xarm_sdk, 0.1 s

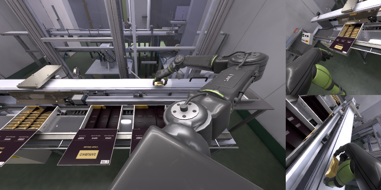R 284 -615 166, 13 -16 -98, 82 57 1, 45, tips 15 6 124, 15 88 125, 6 43 69, -10 40 61, -22 40 56. L 449 252 360, 0 0 -100, -100 0 0, 96, tips 15 12 123, 21 -106 124, 4 -106 125, -13 -107 122, -28 -104 102. Base. Head -56 45. Camera 66 -69 624, 40 -58 -71, -83 -56 0
right.set_servo_cartesian([284.2, -615.1, 165.8, 179.2, 11.6, 124.4])
right.set_gripper_position(398)
right.move_thumb(14.9, 5.7, 124.3)
right.move_index(14.8, 88.1, 125.3)
right.move_middle(6.0, 43.3, 68.9)
right.move_ring(-9.9, 40.2, 61.3)
right.move_little(-21.8, 39.7, 55.6)
left.set_servo_cartesian([448.9, 252.3, 360.3, 179.9, 0.0, -90.0])
left.set_gripper_position(850)
left.move_thumb(15.1, 12.0, 123.1)
left.move_index(21.1, -105.7, 124.2)
left.move_middle(4.0, -106.2, 125.3)
left.move_ring(-12.5, -106.9, 121.5)
left.move_little(-28.1, -104.4, 102.2)
base.move(0.0, 0.0, 0.0)
head.move(-55.9, 45.0)

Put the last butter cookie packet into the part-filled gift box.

right.set_servo_cartesian([285.7, -617.8, 168.3, 179.2, 11.7, 124.4])
right.set_gripper_position(267)
right.move_thumb(14.9, 10.0, 124.4)
right.move_index(14.9, 84.1, 125.4)
right.move_middle(6.0, 43.3, 68.8)
right.move_ring(-10.0, 40.3, 61.2)
right.move_little(-21.5, 39.7, 55.5)
left.set_servo_cartesian([449.0, 252.2, 360.2, 180.0, 0.0, -90.0])
base.move(-0.1, -0.1, 0.0)
head.move(-55.8, 45.0)
